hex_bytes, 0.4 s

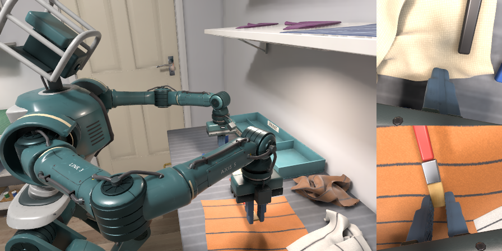R 135 455 466, 2 100 1, 98 -2 17, 17. L 103 485 881, 1 100 0, -99 1 -14, 0. Base. Camera 498, -3 39 92, 100 7 0

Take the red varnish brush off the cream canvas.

6A855280F80F808873E89800800800800800800FF2800800800
